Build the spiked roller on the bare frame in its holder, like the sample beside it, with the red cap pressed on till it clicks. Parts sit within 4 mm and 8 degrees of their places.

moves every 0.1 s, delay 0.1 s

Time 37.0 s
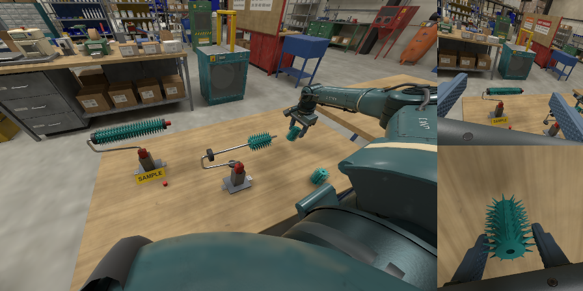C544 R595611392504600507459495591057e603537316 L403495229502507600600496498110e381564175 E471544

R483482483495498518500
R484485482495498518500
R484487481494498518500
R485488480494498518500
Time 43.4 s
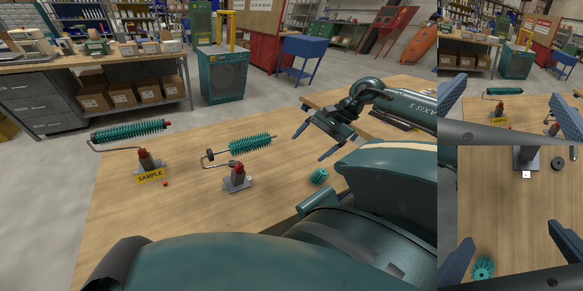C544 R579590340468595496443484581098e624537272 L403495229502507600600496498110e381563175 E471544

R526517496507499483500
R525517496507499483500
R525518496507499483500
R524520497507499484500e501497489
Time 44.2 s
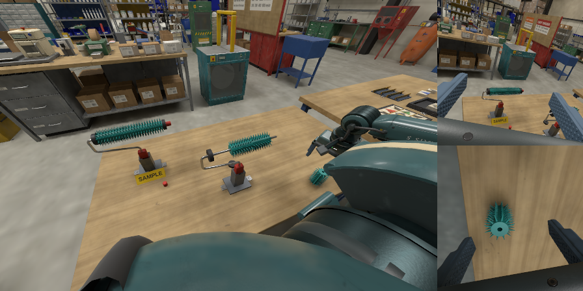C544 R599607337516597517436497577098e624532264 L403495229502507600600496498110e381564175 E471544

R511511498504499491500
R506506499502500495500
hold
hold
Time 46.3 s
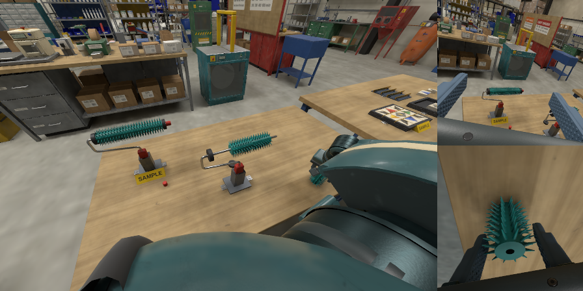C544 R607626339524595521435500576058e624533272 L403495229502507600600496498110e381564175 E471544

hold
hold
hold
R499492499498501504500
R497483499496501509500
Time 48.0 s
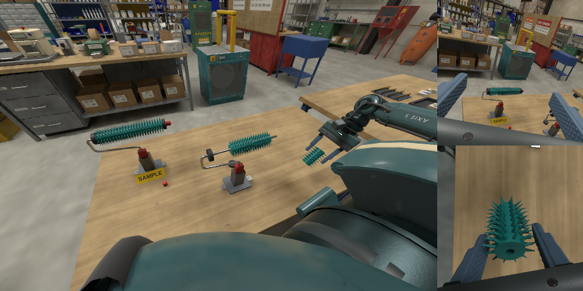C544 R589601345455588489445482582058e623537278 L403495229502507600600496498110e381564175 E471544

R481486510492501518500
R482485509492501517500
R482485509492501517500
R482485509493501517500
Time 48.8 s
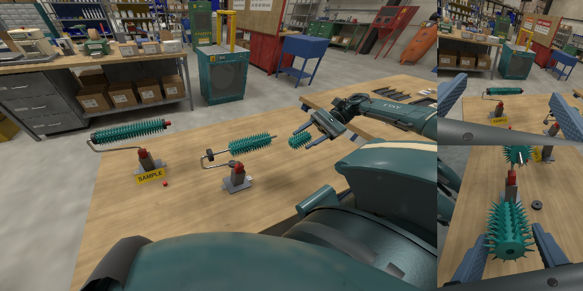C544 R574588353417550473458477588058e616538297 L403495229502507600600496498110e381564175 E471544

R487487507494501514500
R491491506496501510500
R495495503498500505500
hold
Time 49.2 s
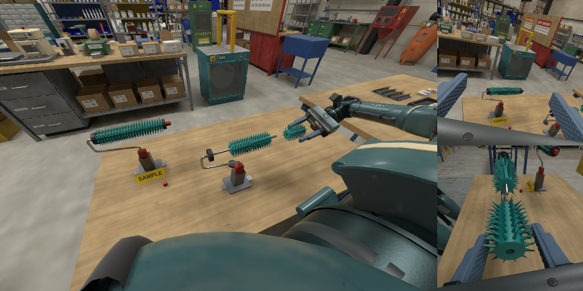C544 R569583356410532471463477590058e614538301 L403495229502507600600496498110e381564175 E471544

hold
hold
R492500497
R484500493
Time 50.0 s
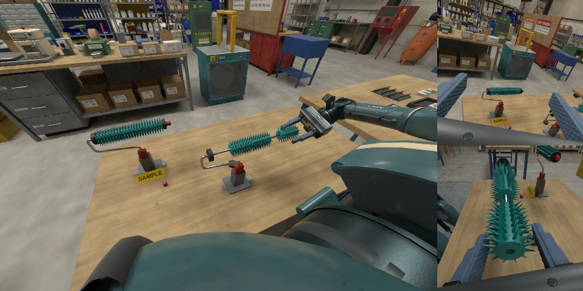C544 R560583352410532471463477590058e616538298 L403495229502507600600496498110e381564175 E471544

R493500497
R491500496
R486500494
R480500492
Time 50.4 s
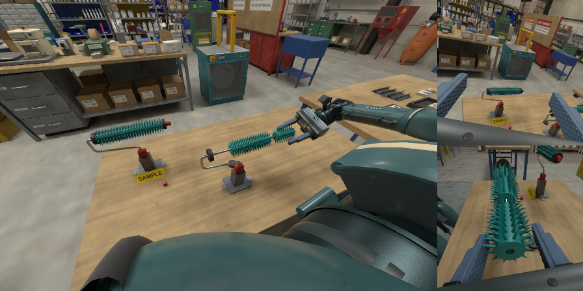C544 R556583350410532471463477590058e616538297 L403495229502507600600496498110e381564175 E471544

R474500490
R471500488
R469500487
R470500488
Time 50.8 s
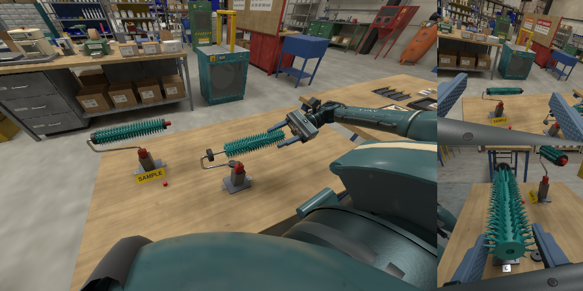C544 R544583345410532471463477590058e617538295 L403495229502507600600496498110e381564175 E471544

R476500490e499502499
R484500493e499504498
R492500497
hold
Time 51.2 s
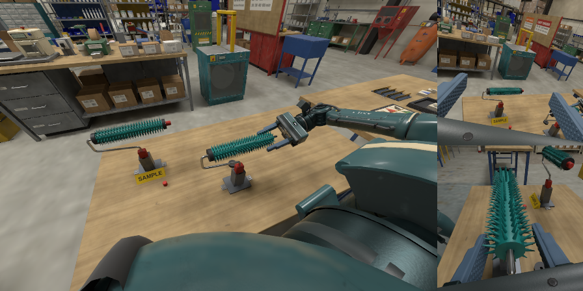C544 R536583342410532471463477590058e617539295 L403495229502507600600496498110e381563175 E471544

R500500500499500500500
hold
hold
R500500500500500501519
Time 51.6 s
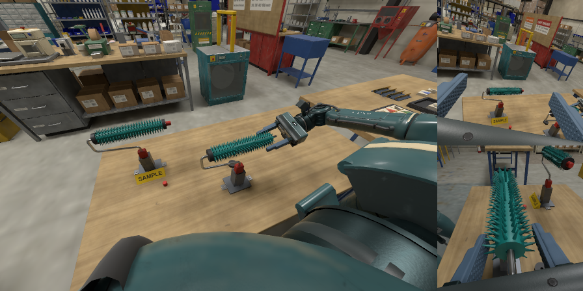C544 R536583342410532471463478590058e617539295 L403495229502507600600496498110e381564175 E471544

hold
R501500500500500500500
hold
hold
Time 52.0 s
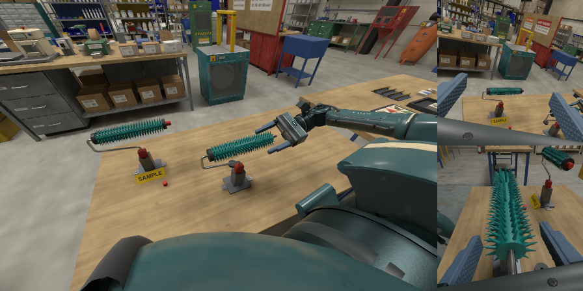C544 R537583342410531471463478590077e617539295 L403495229502507600600496498110e381564175 E471544

hold
hold
hold
R510493503497503499503
R520486506493506497500
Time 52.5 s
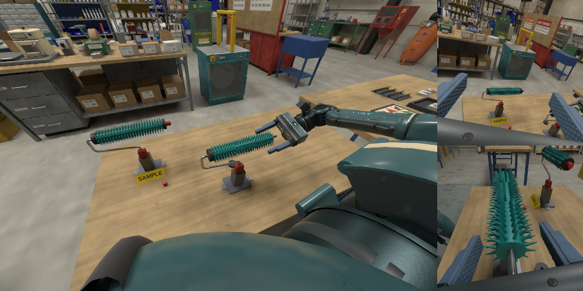C544 R537583342410531471464478591077e618539294 L403495229502507600600496498110e381564175 E471544

R521481507490509495500
R513478507488510494500
R497478504486511494500
R483480501486512494500
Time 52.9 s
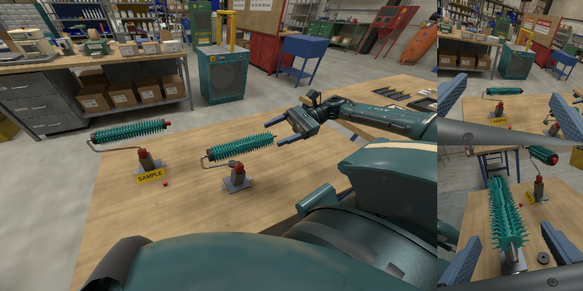C544 R544574346409535479476495597080e620538288 L403495229502507600600496498110e381564175 E471544

R474481498486512494500
R471481497486512494500
R469482497486511494500
R468483498486511494500
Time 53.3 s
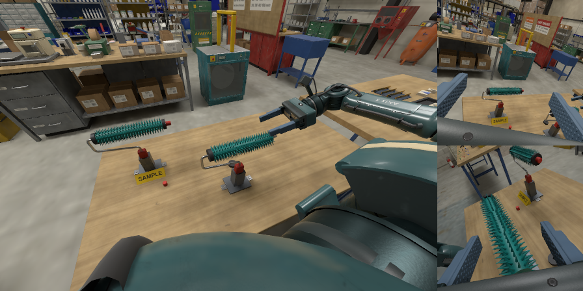C544 R533566345409540487494517598080e620537287 L403495229502507600600496498110e381564175 E471544

R468483498486512494500
R469482497486512494500
R469482496486512494500
R469482497486512494500
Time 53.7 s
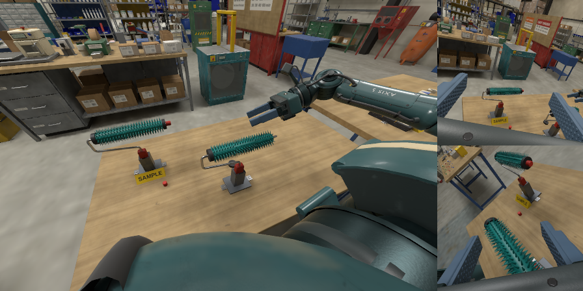C544 R519559343412547494513536592080e618536293 L403495229502507600600496498110e381564175 E471544

R469482497486512494500
R469482496485512494500
R469483496485512494500
R469483496486512494500
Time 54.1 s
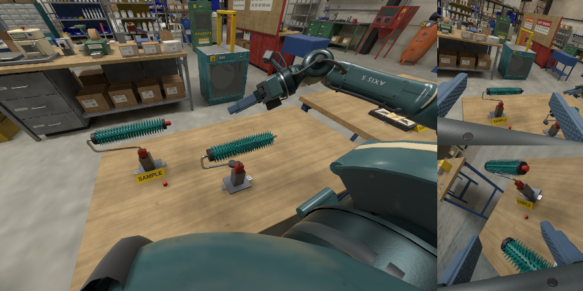C544 R506551342416554499532552579080e612535304 L403495229502507600600496498110e381564175 E471544

R470483497486512494500
R470482496485512493500e473490531
R469482496485512493500
R469482496486512494500
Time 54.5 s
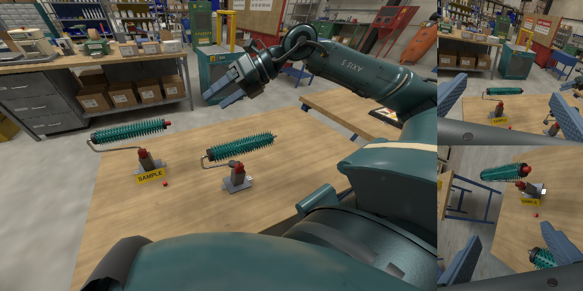C544 R492543340422563501550562560080e601532317 L403495229502507600600496498110e381563175 E471544

R470483496486512494500
R471483496487511494500
R476487496489509495500
R483491497492507497500
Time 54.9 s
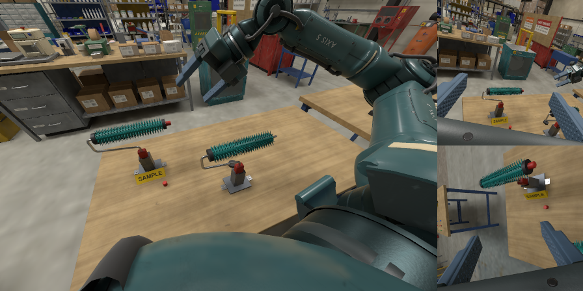C544 R480536339428570500565566538080e587525327 L403495229502507600600496498110e381564175 E471544

R491495499496504499500
hold
R500500500
hold
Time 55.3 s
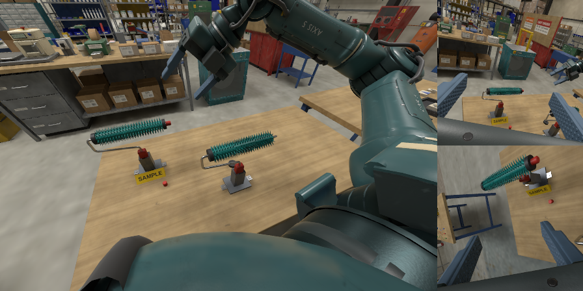C544 R476535338430571500568567531080e584523329 L403495229502507600600496498110e381564175 E471544

hold
B499498500
B499495500
B499492500
B498489500
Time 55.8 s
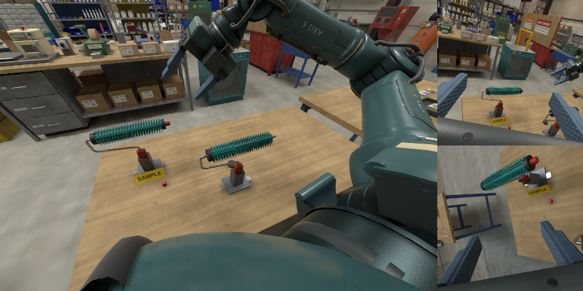C544 R476535338430571500568567531080e584524329 L403495229502507600600496498110e381564175 E471544

B497485500
B497482500
B497479500
B496476500
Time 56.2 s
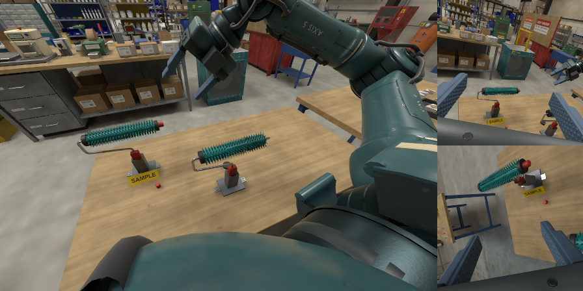C544 R476535338430571500568567531080e584524329 L403495229502507600600496498110e381564175 E471544

B496474500
B496472500
B495469500
B494467500
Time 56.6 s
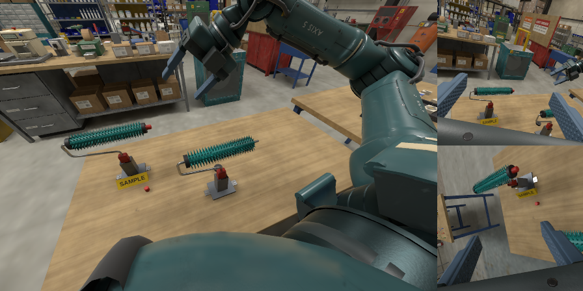C544 R476535338430571500568567531080e584524329 L403495229502507600600496498110e381564175 E471544

B494465499
B494464499
B494462500
B494462500
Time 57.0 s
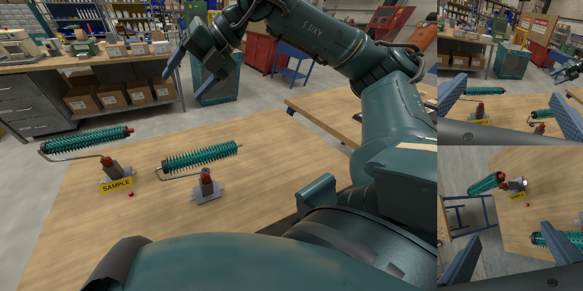C544 R476535338430571500568567531080e584524329 L403495229502507600600496498110e381564175 E471544

B494461500
B494461500
B494460500
B493461500
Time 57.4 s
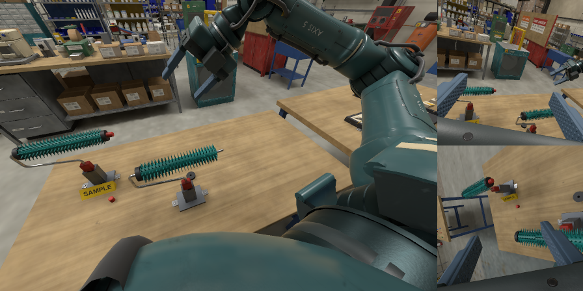C544 R476535338430571500568567531080e584524329 L403495229502507600600496498110e381564175 E471544

B493461500
B494462500
B494463500
B494464500
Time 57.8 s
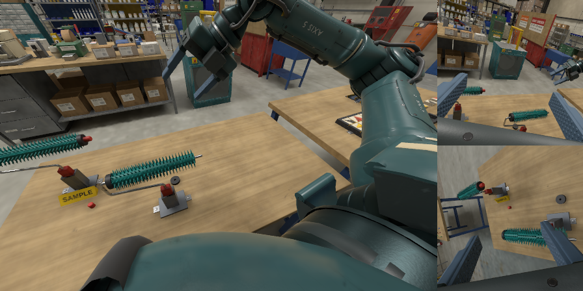C544 R476535338430571500568567531080e584524329 L403495229502507600600496498110e381564175 E471544

B494466500
B495468499
B495470499
B496472500
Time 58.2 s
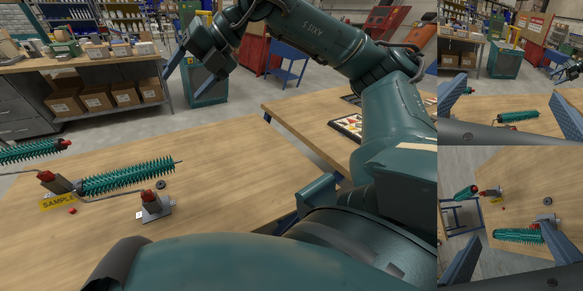C544 R476535338430571500568567531080e584524329 L403495229502507600600496498110e381564175 E471544

B496475500
B496478500
B497481500
B498483500
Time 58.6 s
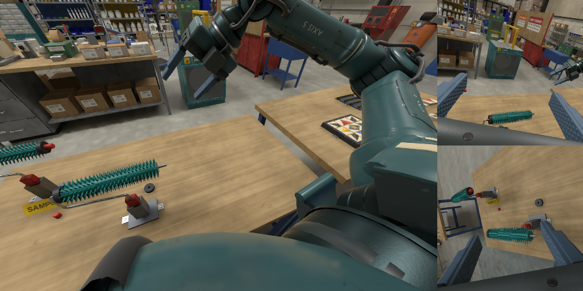C544 R476535338430571500568567531080e584524329 L403495229502507600600496498110e381564175 E471544

B498486500
B498490500
B499493500
hold
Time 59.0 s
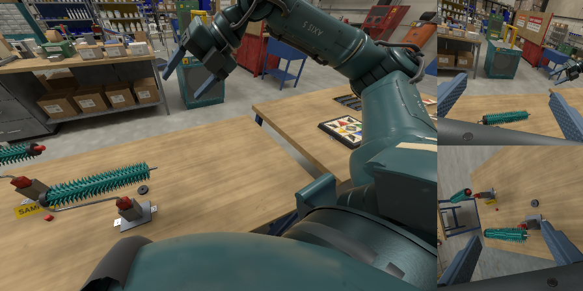C544 R476535338430571500568567531080e584524329 L403495229502507600600496498110e381564175 E471544

hold
R500500500
hold
hold
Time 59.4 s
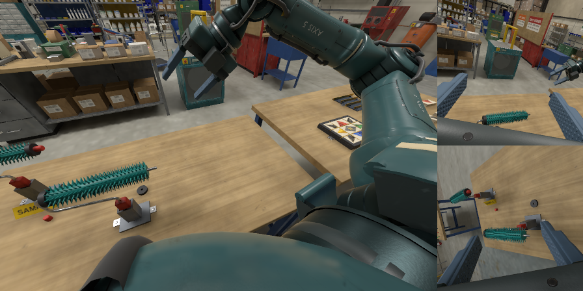C544 R476535338430571500568567531080e584524329 L403495229502507600600496498110e381564175 E471544

R499502500
R494510499497503498500
R489520498493506497500
R483531498490508495500
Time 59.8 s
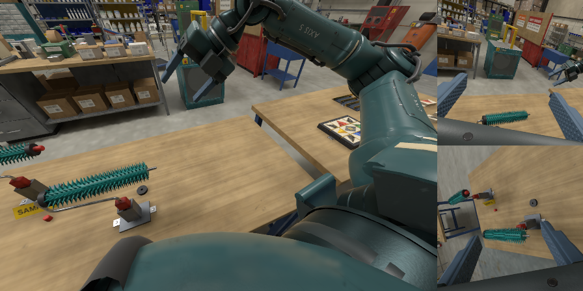C544 R474539338432573500571566525080e582524330 L403495229502507600600496498110e381564175 E471544

R479537498488510494500
R477541497487511494500
R477541497487512494500
R477541497486512494500
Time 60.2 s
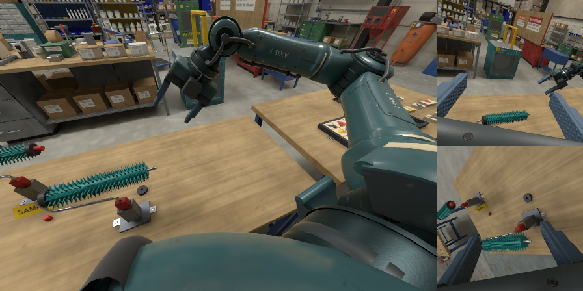C544 R465556336438578496579562501080e573526334 L403495229502507600600496498110e381564175 E471544

R477540496486511494500e473507509
R477540496487511493500e472506508
R477540497487511493500e472508507
R477541497487511494500
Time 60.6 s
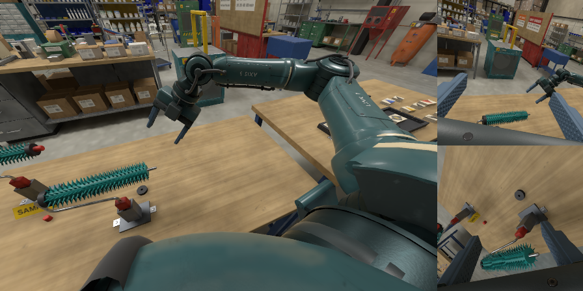C544 R455573335445583489582551476080e560530338 L403495229502507600600496498110e381564175 E471544

R477540496487511494500
R477540496487511494500
R477540496487512494500
R477540496487512494500
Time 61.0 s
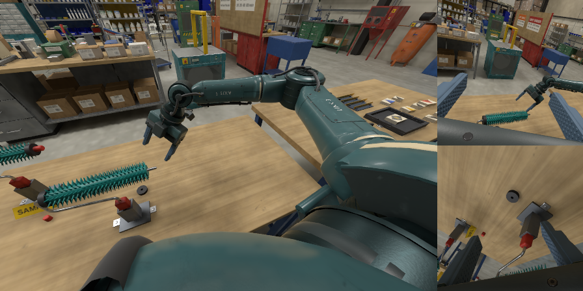C544 R445591333450585481580536453080e547537339 L403495229502507600600496498110e381564175 E471544

R477539496487511494500
R477540496487511494500
R477540496487511494500
R477539496487511494500
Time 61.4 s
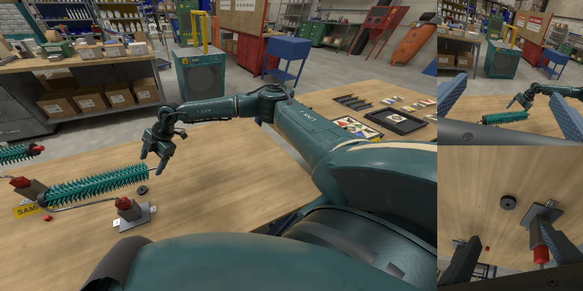C544 R435608331455585472574518435080e533547337 L403495229502507600600496498110e381563175 E471544

R478537496487511494500
R482530497490509495500
R487521498493507497500
R493511499
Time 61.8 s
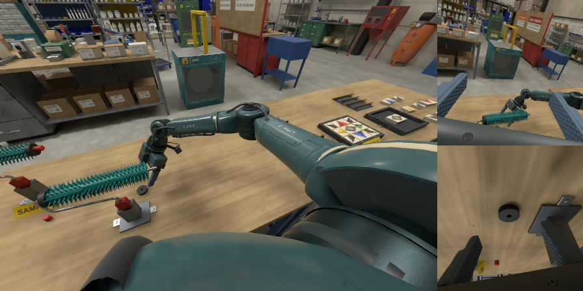C544 R427621330457583464565501424080e521556332 L403495229502507600600496498110e381563175 E471544

R498504500499501499500
hold
hold
R497509496501500500493
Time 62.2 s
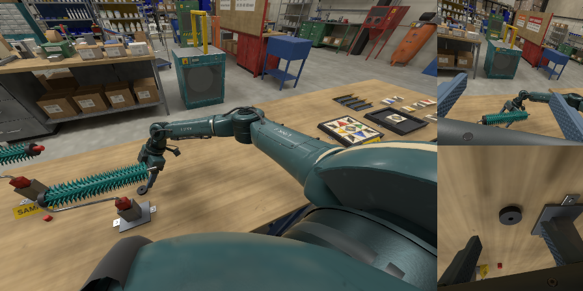C544 R426622329457583464564499423080e520557332 L403495229502507600600496498110e381564175 E471544

R493518492
R490523489500500500500
R489522490500500500493
R491518493
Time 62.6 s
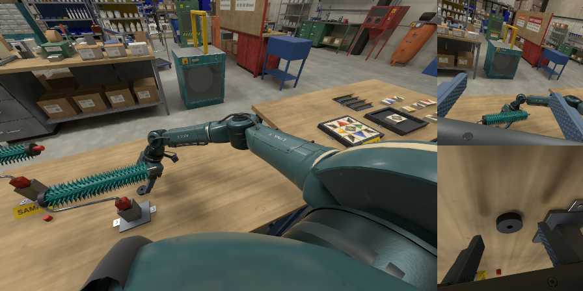C544 R422631325457583464564500423065e515561328 L403495229502507600600496498110e381564175 E471544

R494513495500500500493
R497506497
R499502499
hold
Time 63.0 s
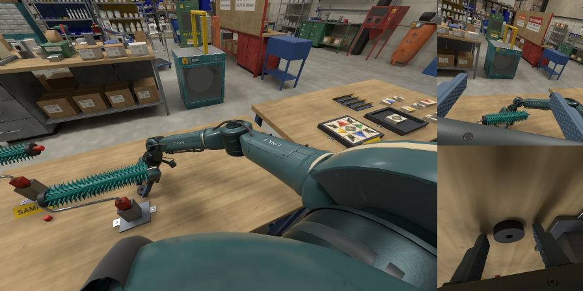C544 R421634324457583464564500423058e513564326 L403495229502507600600496498110e381564175 E471544

R500500500500500500493
hold
R500500500500500500493
hold
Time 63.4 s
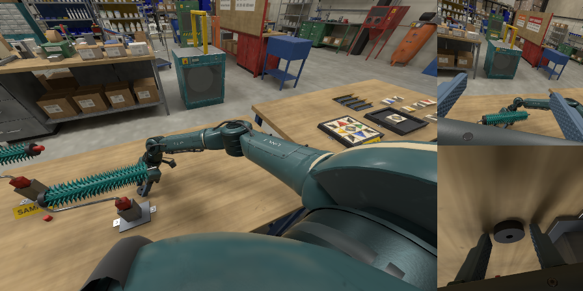C544 R421634324457583464564500423044e513564326 L403495229502507600600496498110e381564175 E471544

R500500500500500500493
hold
R500500500500500500493
hold
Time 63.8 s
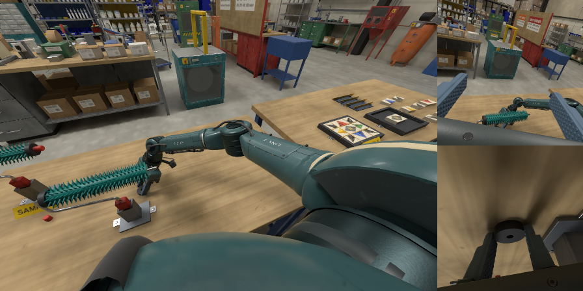C544 R421634324457583464564500423037e513564326 L403495229502507600600496498110e381564175 E471544

R500500500500500500493
R500500500500500500504
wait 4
R502495503503497502500
R505489506506493503500
R509484508509490504500
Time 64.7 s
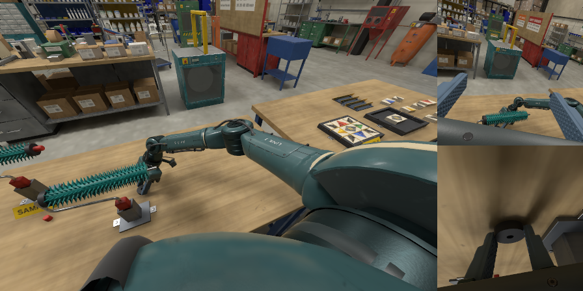C544 R422632325457583466568505426036e515562328 L403495229502507600600496498110e381564175 E471544

R511481509511488504500
R512481510512487505500
R512482510513486505500
R512484509513486505500
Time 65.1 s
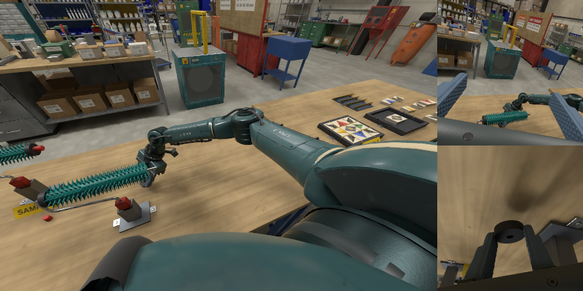C544 R427624329457586473579522443036e522556333 L403495229502507600600496498110e381564175 E471544

R512485509512487505500
R512487509512487505500
R511488509512487505500
R511489509512487505500
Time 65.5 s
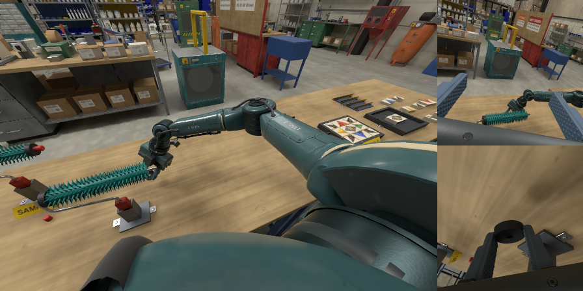C544 R432618333454587480586537465036e529551336 L403495229502507600600496498110e381564175 E471544

R512490508512487505500
R512491508512487505500
R512491508513486505500
R512492508513486505500
